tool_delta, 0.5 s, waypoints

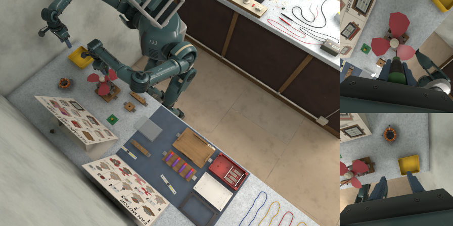R -604 1126 931, 0 100 -1, -76 0 65, 56. L -369 1173 775, 0 100 0, 30 0 95, 29. Base. Camera 1422, 0 92 40, 100 0 0

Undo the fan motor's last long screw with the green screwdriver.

R500500500 L499499502500500363472 B500500500
